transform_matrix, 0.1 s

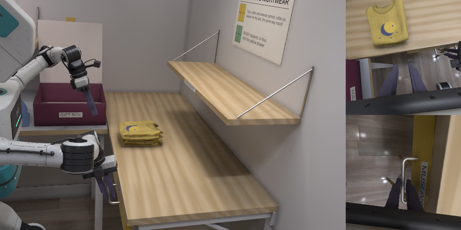R 465 -54 710, 30 0 -95, 94 -13 30, 15. L 415 208 966, 35 0 -94, -2 -100 0, 29. Base. Camera 346 -1172 1504, 27 89 -36, 96 -26 9
right matrix: 0.125 0.945 0.304 0.465 0.991 -0.130 -0.003 -0.054 0.036 0.301 -0.953 0.710; gripper: 0.015
left matrix: 0.938 -0.016 0.346 0.415 -0.016 -1.000 -0.001 0.208 0.346 -0.005 -0.938 0.966; gripper: 0.029
base: 0.000 0.000 0.000

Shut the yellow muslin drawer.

right matrix: 0.128 0.943 0.307 0.470 0.991 -0.133 -0.004 -0.054 0.038 0.305 -0.952 0.710
left matrix: 0.938 -0.016 0.345 0.415 -0.016 -1.000 -0.001 0.208 0.345 -0.004 -0.939 0.966
